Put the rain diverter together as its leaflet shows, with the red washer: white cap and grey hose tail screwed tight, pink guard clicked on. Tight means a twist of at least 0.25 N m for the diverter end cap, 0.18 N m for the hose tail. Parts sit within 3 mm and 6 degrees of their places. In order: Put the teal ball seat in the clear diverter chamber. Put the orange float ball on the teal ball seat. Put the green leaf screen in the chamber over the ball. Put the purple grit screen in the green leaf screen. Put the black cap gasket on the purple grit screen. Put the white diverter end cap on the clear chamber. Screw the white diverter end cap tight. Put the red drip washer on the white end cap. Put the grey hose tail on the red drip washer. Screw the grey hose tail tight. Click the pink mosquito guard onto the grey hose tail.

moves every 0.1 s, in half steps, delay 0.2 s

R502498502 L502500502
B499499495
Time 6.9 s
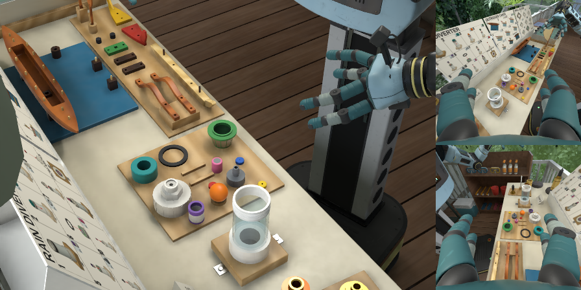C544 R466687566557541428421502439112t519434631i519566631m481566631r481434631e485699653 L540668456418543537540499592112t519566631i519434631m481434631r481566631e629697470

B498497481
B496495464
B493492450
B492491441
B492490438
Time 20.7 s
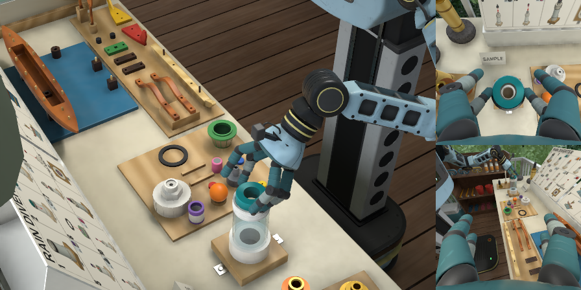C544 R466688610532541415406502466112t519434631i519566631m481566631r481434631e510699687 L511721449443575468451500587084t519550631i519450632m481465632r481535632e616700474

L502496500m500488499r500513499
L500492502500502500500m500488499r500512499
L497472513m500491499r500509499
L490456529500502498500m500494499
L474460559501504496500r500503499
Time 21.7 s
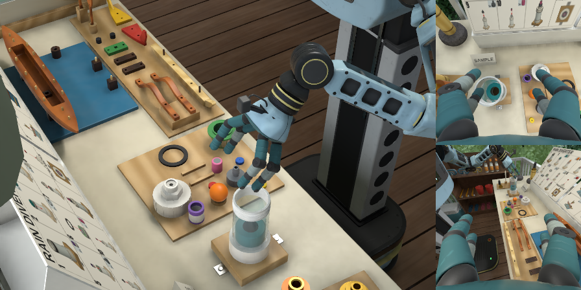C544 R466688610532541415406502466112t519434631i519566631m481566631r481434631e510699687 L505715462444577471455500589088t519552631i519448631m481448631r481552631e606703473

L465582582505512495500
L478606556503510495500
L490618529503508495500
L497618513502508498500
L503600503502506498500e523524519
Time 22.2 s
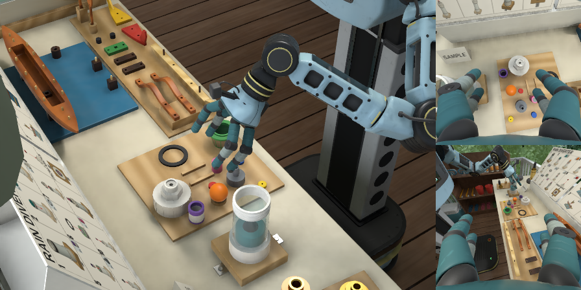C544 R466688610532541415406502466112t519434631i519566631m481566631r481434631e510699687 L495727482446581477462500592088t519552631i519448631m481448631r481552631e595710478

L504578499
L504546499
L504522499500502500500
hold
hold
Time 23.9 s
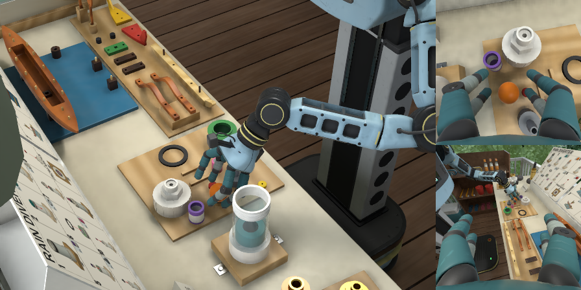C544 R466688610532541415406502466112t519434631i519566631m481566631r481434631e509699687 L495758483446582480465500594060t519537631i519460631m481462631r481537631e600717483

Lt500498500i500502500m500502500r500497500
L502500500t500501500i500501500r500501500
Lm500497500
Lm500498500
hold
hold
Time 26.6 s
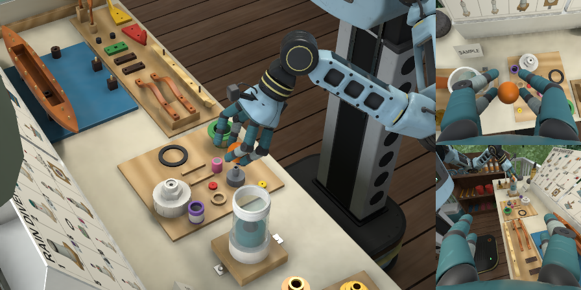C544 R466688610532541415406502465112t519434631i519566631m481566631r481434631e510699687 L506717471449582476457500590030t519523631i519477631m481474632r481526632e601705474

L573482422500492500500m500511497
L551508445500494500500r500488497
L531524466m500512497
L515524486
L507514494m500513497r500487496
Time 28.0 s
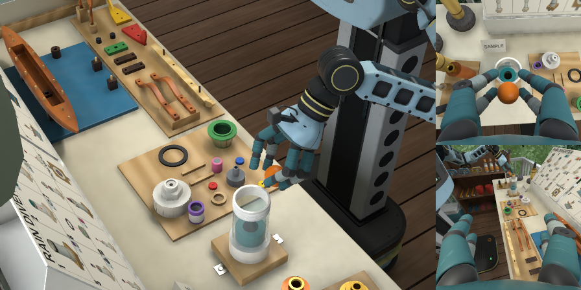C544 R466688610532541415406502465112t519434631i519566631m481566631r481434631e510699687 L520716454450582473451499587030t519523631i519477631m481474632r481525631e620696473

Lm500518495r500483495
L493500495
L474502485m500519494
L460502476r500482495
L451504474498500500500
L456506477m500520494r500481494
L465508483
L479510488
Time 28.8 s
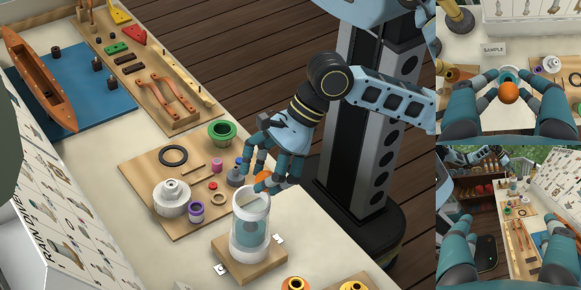C544 R466688610532541415406502466112t519434631i519566631m481566631r481434631e510699687 L515716451451583473451499587030t519523631i519477631m481475631r481525631e613698472

L490514494m500521493r500480494
L498516498
L502518500m500522493
L502516500r500479493
L502514500
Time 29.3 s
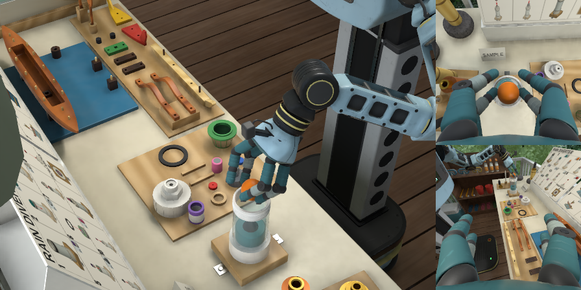C544 R466687610532541415406502466112t519434631i519566631m481566631r481434631e510699687 L510719449450582472451500587030t519523631i519477631m481475631r481525631e609700472

L502510500m500523492r500478493
hold
hold
Lm500524492r500477492
hold
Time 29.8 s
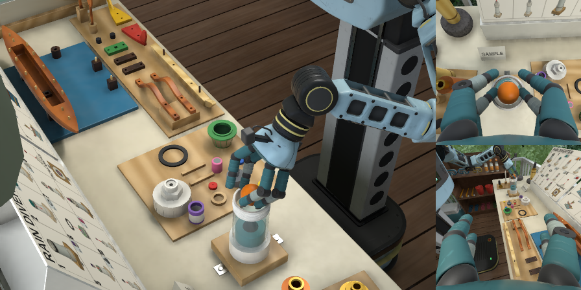C544 R466688610532541415406502466112t519434631i519566631m481566631r481434631e510699687 L510722448450582472451500587030t519523631i519477631m481475631r481525631e609701472

hold
L502498502t500513500i500487500m500512495r500489495
L502496502t500524500i500475500m500498499r500503499
Lt500524500i500476500m500491500r500510500
Lm500487501r500513501
L502496500m500483501r500516501
L502490502m500484500r500515500
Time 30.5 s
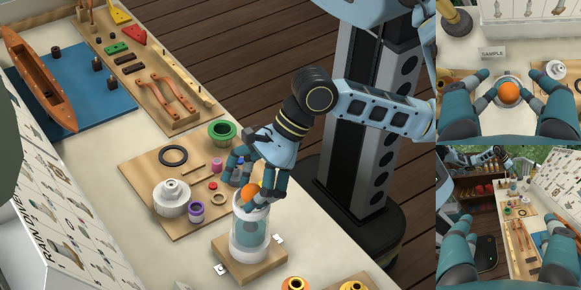C544 R466688610532541415406502465112t519434631i519566631m481566631r481434631e510699687 L510722448450582472451500587070t519544631i519458632m481472631r481529631e609700472

L501462506500502500500m500488500r500511500
L498438519500506498500m500492499r500507499
L492444555501514496500e470496492
L486472591501524496500e471510500
L482506619501530496500r500501500
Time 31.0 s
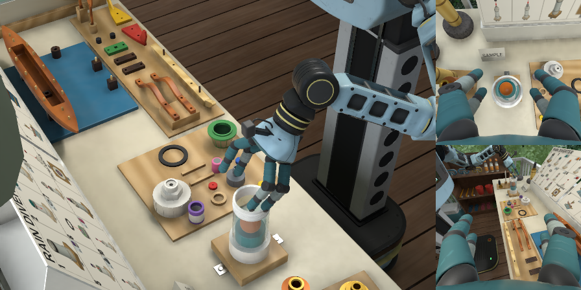C544 R466687610532541415406502466112t519434631i519566631m481566631r481434631e510699687 L510718449450582472452500588083t519550631i519451631m481453632r481547632e608699471

L480532630501534496500
L480546631503536495500
L481552633503536495500
L481552633503536497500
L481554633502536498500e469542527
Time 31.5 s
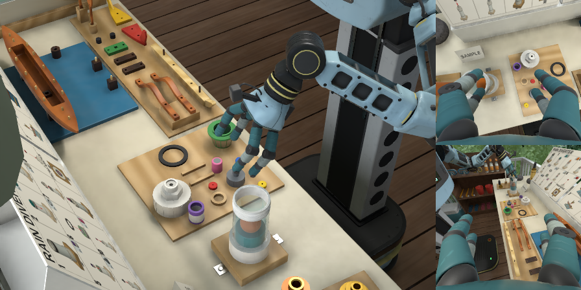C544 R466688610532541415406502465112t519434631i519566631m481566631r481434631e510699687 L506717472449584483471501596083t519550631i519451631m481450631r481550631e603703473

L481554633502536500500e466544532
L481552633502536500500e465544535
L481552633502536502500e465542535
L481552633503536503500
L482552629503534503500
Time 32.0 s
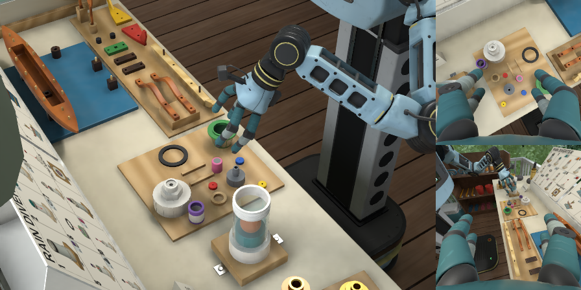C544 R466688610532541415406502465112t519434631i519566631m481566631r481434631e510699687 L501729500448585497496501600083t519550631i519451631m481450631r481550631e597711478

L484550618503532503500
L490550590501524504500
L495548559501516504500
L500536529
hold
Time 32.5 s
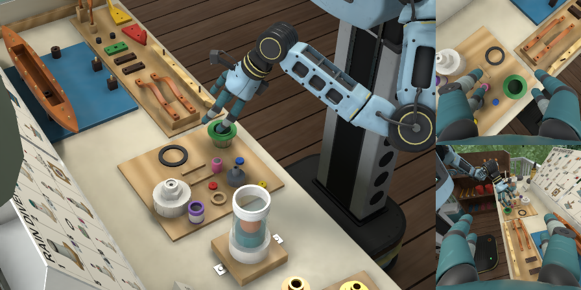C544 R466688610532541415406502466112t519434631i519566631m481566631r481434631e510699687 L497740526447584510519501598083t519550631i519451631m481450631r481550631e590718485

hold
hold
hold
hold
hold
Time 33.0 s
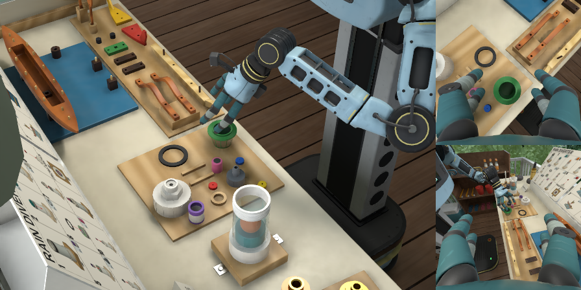C544 R466688610532541415406502465112t519434631i519566631m481566631r481434631e510699687 L497744529447584512522500598083t519550631i519451631m481450631r481550631e590720487

hold
hold
hold
L502500498
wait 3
L503522497
L503544497502502500500
L503558497
L503556495e517512513
L501540496e512510510
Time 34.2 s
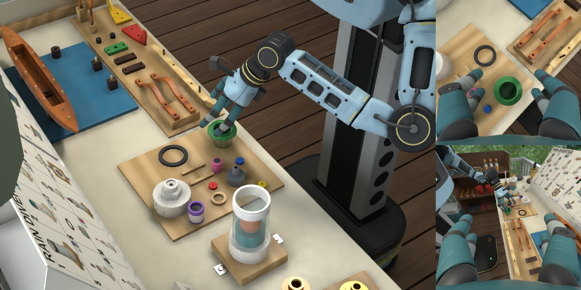C544 R466688610532541415406502465112t519434631i519566631m481566631r481434631e510699687 L497747529447584512522500598083t519550631i519451631m481450631r481550631e591720487

hold
L502506500
hold
hold
hold
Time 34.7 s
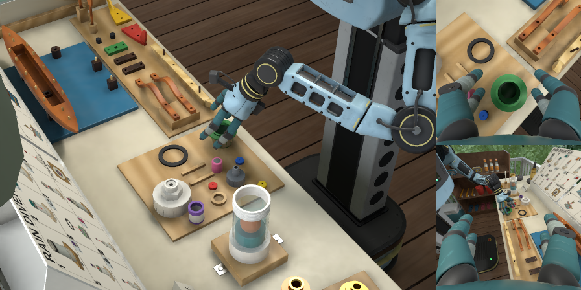C544 R466688610532541415406502466112t519434631i519566631m481566631r481434631e509699687 L496755528447584513523499597083t519550631i519451631m481450631r481550631e594721488

hold
L502500502t500488500i500511500m500512500r500488500
hold
Lt500489500i500511500m500511500r500489500
Lt500494500i500510500m500510500r500490500
Lt500487498i500521497m500522497r500478497
Lt500483497i500527494m500530494r500471494
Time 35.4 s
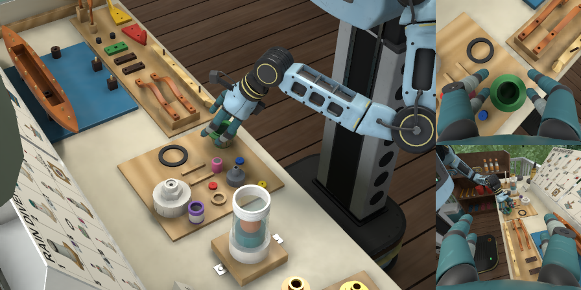C544 R466688610532541415406502465112t519434631i519566631m481566631r481434631e509699687 L497755529447584513523500597060t519537631i519462631m481460631r481540631e594721488

L502496500t500503500i500495500m500502500r500498500
L504488499m500502500r500498500
L503462497500498500500
L506432492500496500500m500504500r500496500
L509404477500492500500r500495499
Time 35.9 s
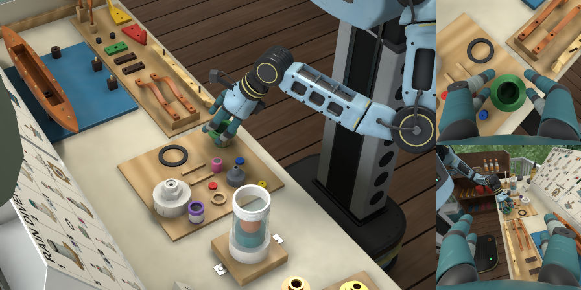C544 R466688610532541415406502465112t519434631i519566631m481566631r481434631e509699687 L497754529447584513523500597050t519534631i519468631m481461631r481539631e594721488

L517392455498486498500m500505499
L525398429498482498500r500494499e503468467
L533412409500478498500m500506499e523464464
L540428393500476498500r500493500e541460462
L544438386500476498500m500507500
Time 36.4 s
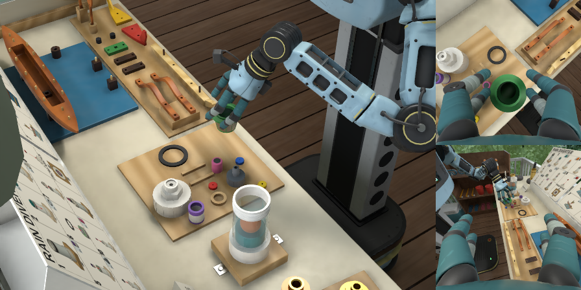C544 R466688610532541415406502465112t519434631i519566631m481566631r481434631e509699687 L499735520447584508515500599056t519536631i519464631m481461631r481539631e592717484

L545444381500476498500r500493500
L545446379500476498500m500508500r500492500
L544446377500474498500
L542446378498474498500m500509500e554450478
L542446378498474500500r500491499e551452482
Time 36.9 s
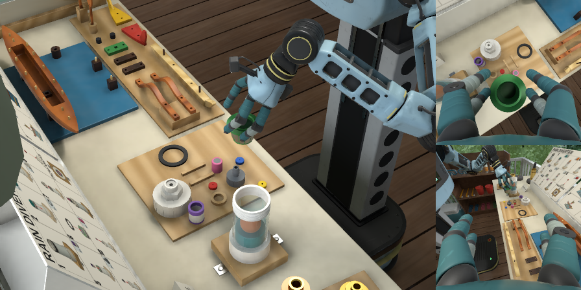C544 R466688610532541415406502465112t519434631i519566631m481566631r481434631e510699687 L508723497447585499498500600056t519536631i519464631m481461631r481539631e602707476

L543446380498474500500m500509500e550452485
L545446379498474500500m500510499r500490499e546452488
L543446382498474502500e541454491
L542458386498476502500r500490499e538462496
L540472395498478502500m500511499r500489499e535470500
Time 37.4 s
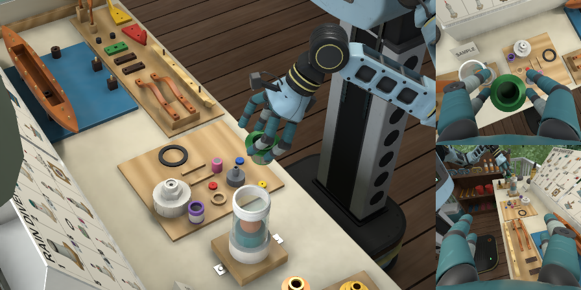C544 R466687610532541415406502465112t519434631i519566631m481566631r481434631e510699687 L516712471448585489479500598056t519536631i519464631m481461631r481538631e614697471

L530500422498484500500
L518522453498490500500m500512499
L510526479r500488499
L505516493
Lm500513499
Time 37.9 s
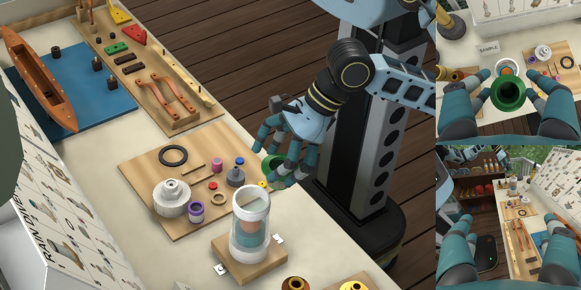C544 R466687610532541415406502465112t519434631i519566631m481566631r481434631e510699687 L522709454449584483468500595056t519536631i519464631m481462631r481538631e620691472

Lr500487499
hold
Lm500514498
Lr500486498
hold
Lm500514498r500485498
hold
Lm500515498
Lr500484498
hold
Lm500516498
L502500502
Lr500483498
hold
Lm500517498
Lr500482497
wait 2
L480500494m500518497r500481497
L460500486500498502500
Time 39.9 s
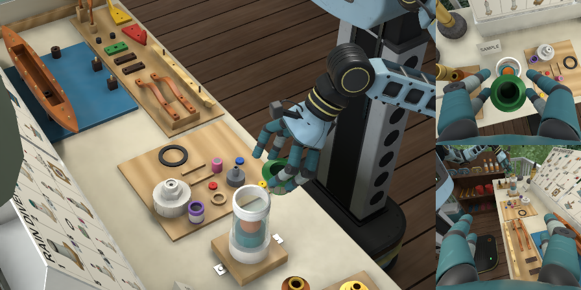C544 R466687610532541415406502465112t519434631i519566631m481566631r481434631e510699687 L522712453449584482467500595056t519536631i519464631m481462631r481538631e621692472

L445502482
L443504482m500519497
L452506486
L465506491r500480497
L480508494
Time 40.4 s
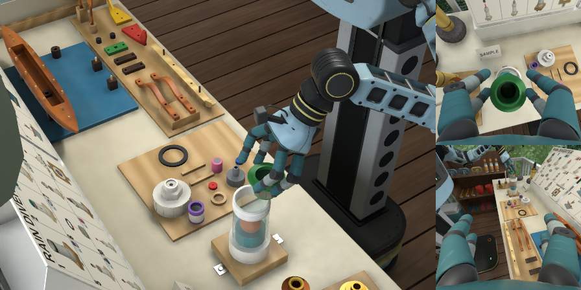C544 R466688610532541415406502466112t519434631i519566631m481566631r481434631e510699687 L514712450449584482467500594056t519536631i519464631m481462631r481538631e613695470

L493508497m500520497
L500510500
L502510500r500479497
L502516500
L502522500m500521496
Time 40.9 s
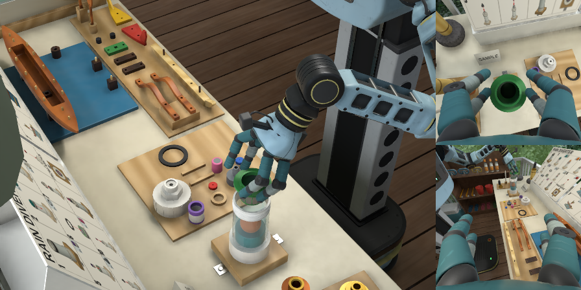C544 R466688610532541415406502466112t519434631i519566631m481566631r481434631e510699687 L510714449449584482467500594056t519536631i519464631m481462631r481538631e608697470

L502526502
L502526502r500478497
L502528502m500521496
L502528502
L502522500m500522496r500477496
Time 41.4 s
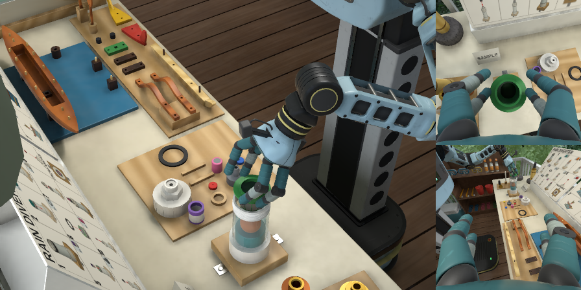C544 R466687610532541415406502466112t519434631i519566631m481566631r481434631e510699687 L510719449448584482467500594056t519536631i519464631m481462631r481538631e609698471

L502516500
hold
hold
L502500502r500476496
Lm500523496
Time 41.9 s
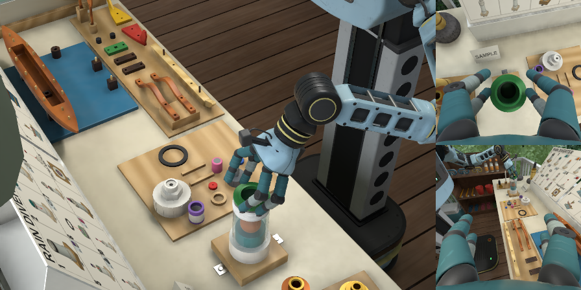C544 R466687610532541415406502465112t519434631i519566631m481566631r481434631e510699687 L510723449448584482467500594056t519536631i519464631m481462631r481538631e610698472

hold
Lr500476495
Lt500512500i500488500m500511500r500488499
Lt500516500i500484500m500505501r500494501
Lm500502502r500496501
Lm500501501r500499501
L502498500m500499501r500501501
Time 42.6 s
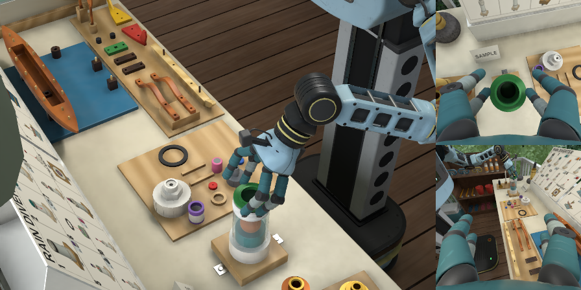C544 R466688610532541415406502465112t519434631i519566631m481566631r481434631e510699687 L510723449448584482466500594080t519549631i519453631m481461632r481538632e610698472

Lm500497500r500504500
Lm500495500r500506500
Lm500492499r500510499
L502496502m500491499r500510499
Lm500493499
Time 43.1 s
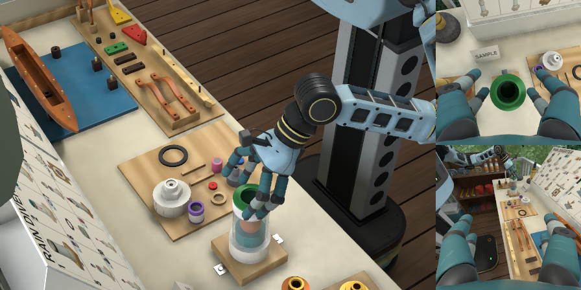C544 R466688610532541415406502466112t519434631i519566631m481566631r481434631e510699687 L510723449448584482467500594088t519552631i519448631m481458633r481542633e610698472

L499478504500504500500r500504499
L494448508500508498500m500498499e474496492
L476442522498524492500
L449470546499546486500
L425510568500564482500
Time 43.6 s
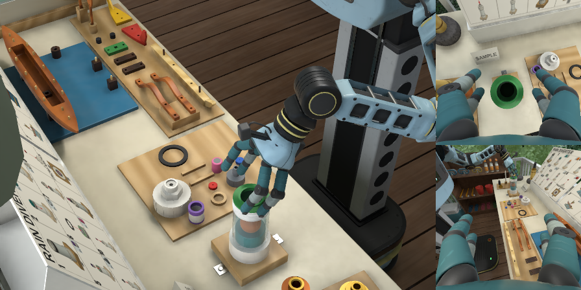C544 R466688610532541415406502466112t519434631i519566631m481566631r481434631e510699687 L509718450448584483469500595088t519552631i519448631m481449631r481552631e609698471

L411542579500574482500
L411564579498576484500
L417580576500576490500
L429592567501570494500
L444604553501560496500e434526533
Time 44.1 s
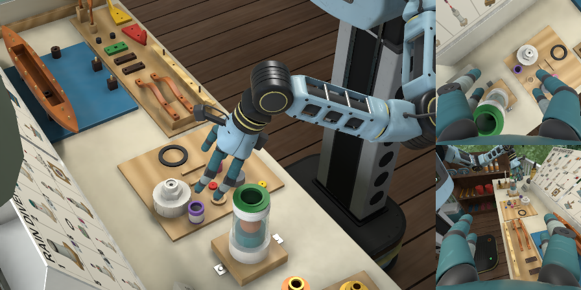C544 R466688610532541415406502466112t519434631i519566631m481566631r481434631e509699687 L495722462456590503510502600088t519552631i519448631m481448631r481552631e590700471

L463604537502546498500e452526531
L480592521500532498500e471524525
L494566510500518500500
L500536502
hold
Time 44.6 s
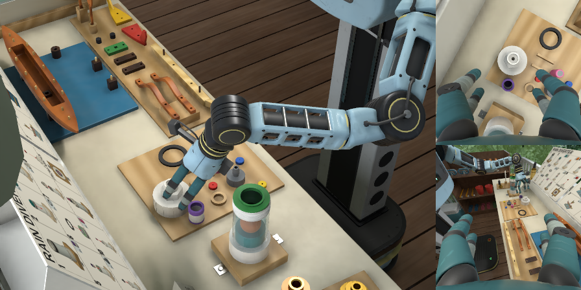C544 R466688610532541415406502466112t519434631i519566631m481566631r481434631e510699687 L483743473465592520550500587088t519552631i519448631m481448631r481552631e577704477

hold
hold
L502500500
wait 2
L502522500500502500500t500487500i500512500m500512500r500488500
L502546500
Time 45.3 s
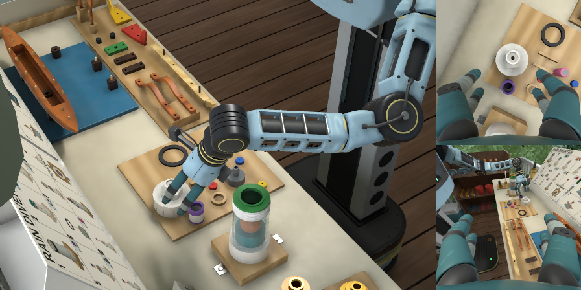C544 R466688610532541415406502466112t519434631i519566631m481566631r481434631e510699687 L483746473465591521552500586088t519552631i519448631m481448631r481552631e577705478

L502560500t500488500i500511500m500512500r500488500
L502556502t500490500i500511500m500512500r500489500
L502538502t500495500i500505500m500505500r500495500
Lt500495500i500505500m500505500r500495500
Lt500499500i500501500m500501500r500499500
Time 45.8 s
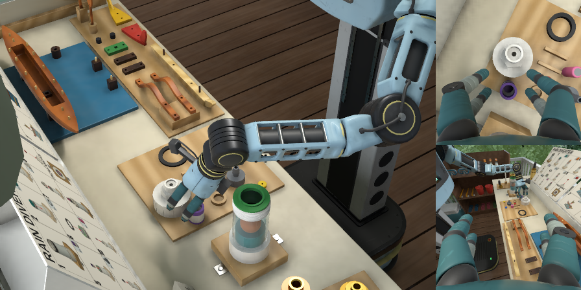C544 R466688610532541415406502466112t519434631i519566631m481566631r481434631e510699687 L483756473466591522553500585057t519535631i519463631m481464631r481537631e576707479

L502502500t500495499i500508499m500509499r500492499
Lt500499500i500503500m500502500r500497500
Lt500495500i500508499m500508499r500492499
Lt500501500i500499500m500499500r500501500
Li500499500m500498500
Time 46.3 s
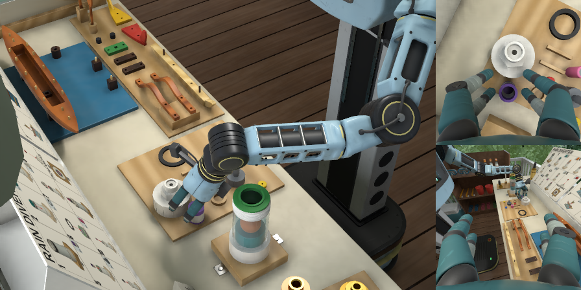C544 R466688610532541415406502466112t519434631i519566631m481566631r481434631e510699687 L483757473466591521552500585047t519531631i519468631m481469631r481531631e577708480

hold
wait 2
Lt500488500i500512500m500512500r500488500
L504500499m500512500
Lt500495500i500504500m500505500r500495500
Lt500495499i500510498m500510498r500490498
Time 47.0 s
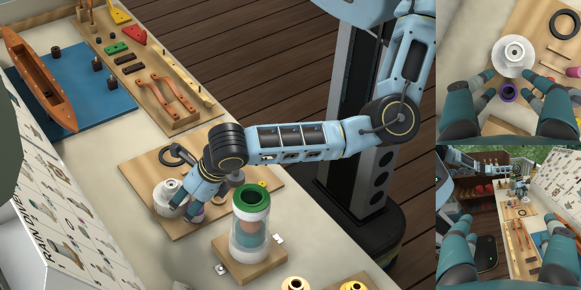C544 R466688610532541415406502465112t519434631i519566631m481566631r481434631e510699687 L483757473466591521552500585036t519526631i519473631m481473631r481527631e577708480

Lt500489496i500519493m500520493r500480493
Lt500481492i500529486m500530486r500470486
L502496500t500487494i500521489m500528487r500472487
L502488500500498500500t500497499i500506498m500523491r500477491
L502462500500494500500t500511506i500483508m500502501r500498501
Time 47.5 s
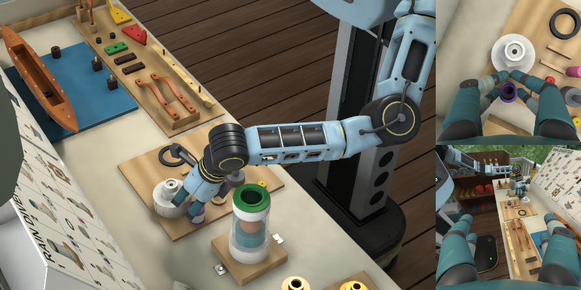C544 R466688610532541415406502466112t519434631i519566631m481566631r481434631e510699687 L483758473466591521552500585000t519509626i519497623m481479630r481521631e577708480

L502432502500488500500r500497501
L502404502500480500500
L502384502500476500500m500505500r500495500e498476484
L504372499500472500500r500494499e494472483
L508368498500470500500m500506499e492468483
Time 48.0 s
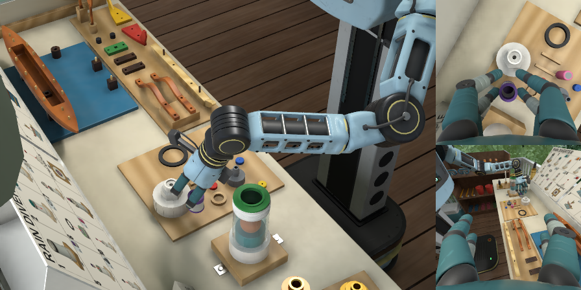C544 R466688610532541415406502465112t519434631i519566631m481566631r481434631e510699687 L483748473464591519547500588020t519519631i519483630m481477632r481523632e578706478

L521370491500466498500m500507498r500493498e498466480
L533378484500462498500r500492498
L549396473500458498500m500508498r500492497
L565416463502456498500r500491497
L580442455502454500500m500508497
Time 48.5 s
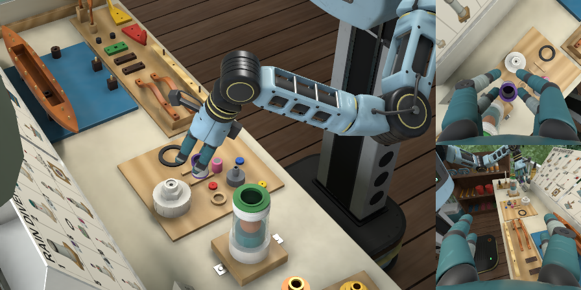C544 R466688610532541415406502465112t519434631i519566631m481566631r481434631e510700687 L486720471461592509523501597023t519520631i519481631m481478632r481522632e578700474

L589462449502454500500m500509497r500491497
L596478446500454500500r500490497e581492486
L600486443500456498500m500510497e586492491
L598490445500458500500e589488494
L591494449500460500500m500511496r500489496e585484497
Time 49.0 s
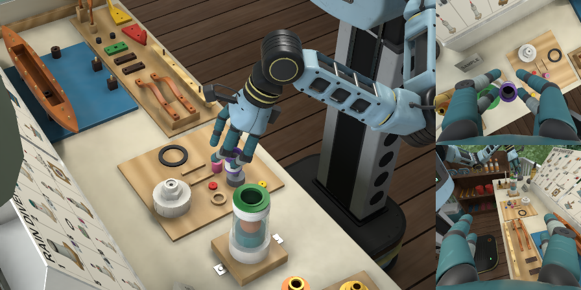C544 R466687610532541415406502465112t519434631i519566631m481566631r481434631e510700687 L503710461460592496491500600023t519520631i519481631m481478632r481522632e590696469

L571506461500468500500e572488500
L549516473500478500500m500512496r500488496
L528518486
Lr500487496
Lm500513496
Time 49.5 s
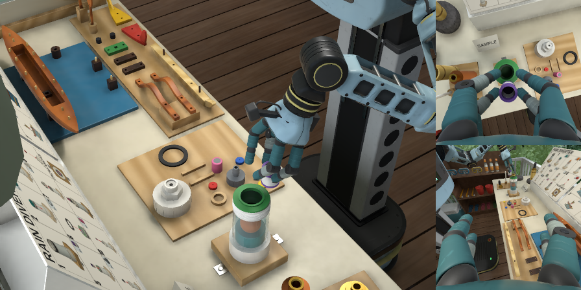C544 R466687610532541415406502465112t519434631i519566631m481566631r481434631e510699687 L518710452461591487468500595023t519520631i519481631m481478631r481522631e607694469

L504500499r500486496
Lm500514496
hold
Lr500485496
Lm500515496
Lr500484495
Lm500516496
Lm500516495
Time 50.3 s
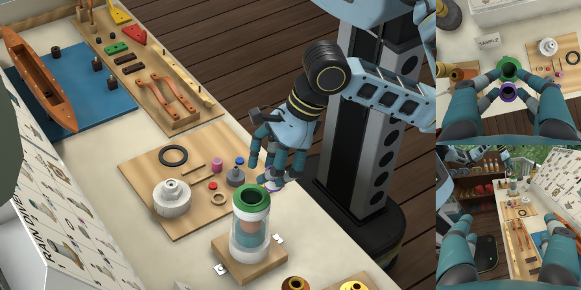C544 R466688610532541415406502465112t519434631i519566631m481566631r481434631e510699687 L519711452462591486467500594023t519520631i519481631m481478631r481522632e609693469

Lm500517495r500483495
L494500499r500483494
L476502493m500517494r500482494
L462504488
L456504485m500518494
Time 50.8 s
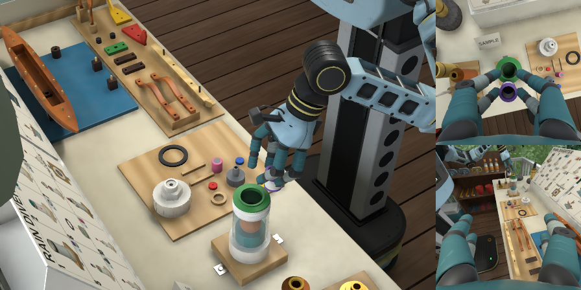C544 R466687610532541415406502466112t519434631i519566631m481566631r481434631e510699687 L518712452462591486467500594023t519520631i519481631m481478632r481522632e608694469

L460506488r500481494
L470506492r500481493
L481508496m500519493
L491508498r500480493
L498510498
